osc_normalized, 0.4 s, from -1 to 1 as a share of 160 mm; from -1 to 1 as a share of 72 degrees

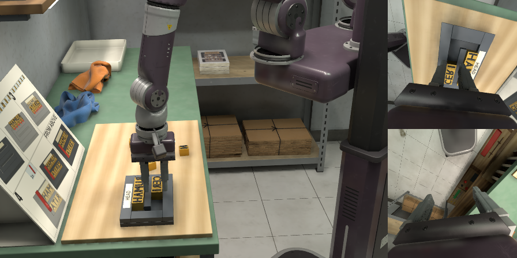R 330 -115 200, 0 0 -100, 0 100 0, 94. L 110 549 65, 0 0 -100, 64 77 0, 31. Base. Camera -659 1137 675, 66 -61 -44, -69 -73 -2

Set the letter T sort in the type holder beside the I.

[0.000, 0.000, 0.000, 0.000, 0.000, 0.000, -1.00, 0.325, -0.224, 0.096, 0.003, 0.001, 0.173, 0.12, 0.000, 0.000, 0.000]
